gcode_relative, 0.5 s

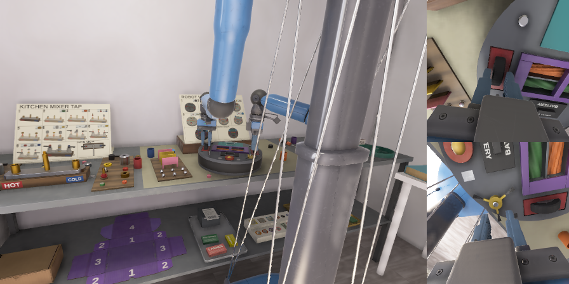R 320 -32 126, 0 0 -100, 90 -44 0, 28. L 510 142 101, 1 0 -100, -43 -90 0, 24. Base. Camera -539 489 422, 90 -33 -28, -33 -94 4

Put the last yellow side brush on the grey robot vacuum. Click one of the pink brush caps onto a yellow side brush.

T1 G91 G1 X89.1 Y0.8 Z-0.1 A0.1 B0.2 C-17.0 S28.1
T2 G91 G1 X-38.2 Y36.5 Z36.4 A0.0 B0.3 C-3.2 S35.2
